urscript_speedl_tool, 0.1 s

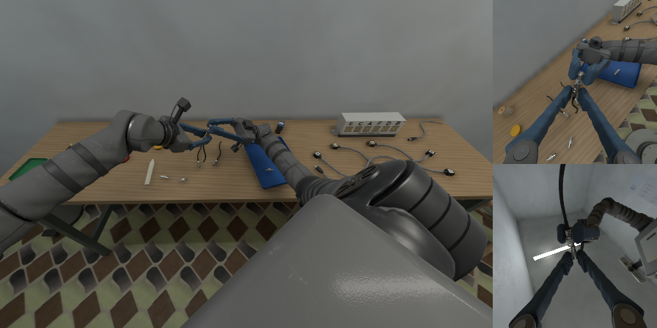R -107 394 507, -69 -53 -49, 40 28 -87, 9. L -142 434 502, 42 63 66, 61 34 -72, 13. Camera 644, 0 75 66, 100 0 0

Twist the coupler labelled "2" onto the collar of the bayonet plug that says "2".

speedl(in_tool([0.000, 0.000, 0.000, 0.00, 0.00, 0.00]), a=5) # right
rq_move(244) # right
speedl(in_tool([0.000, 0.000, 0.000, 0.00, 0.00, 0.00]), a=5) # left
rq_move(255) # left
